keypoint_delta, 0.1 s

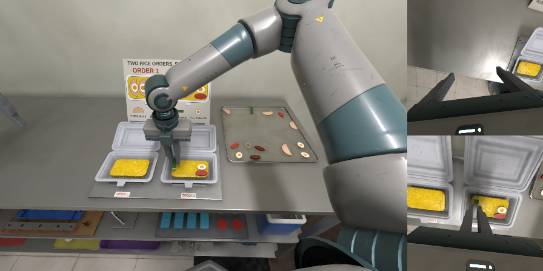R -99 451 346, 1 100 0, 100 -1 -3, 13. L -594 295 337, 0 100 0, 95 0 33, 128. Base. Head -19 44. Camera 1347, 0 69 72, 100 0 0

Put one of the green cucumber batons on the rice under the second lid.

R496507495502499499493500500 L501500500499500500499499501 B500500500
